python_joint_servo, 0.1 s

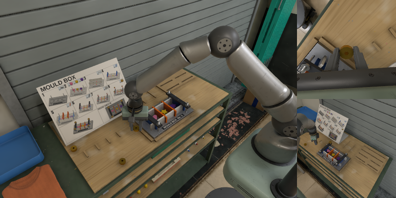R joints -25 44 17 89 -16 49 -91, 505 347 99, 1 0 -100, 65 76 0, 29. Torso joints 533. Camera -15 710 807, 59 -49 -64, -65 -76 0
arm.servo_j([-0.442, 0.771, 0.294, 1.553, -0.277, 0.855, -1.591])
arm.gripper.move(0.029)
torso.move(0.533)

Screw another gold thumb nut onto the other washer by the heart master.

arm.servo_j([-0.335, 0.724, 0.397, 1.632, -0.342, 0.862, -2.025])
arm.gripper.move(0.001)
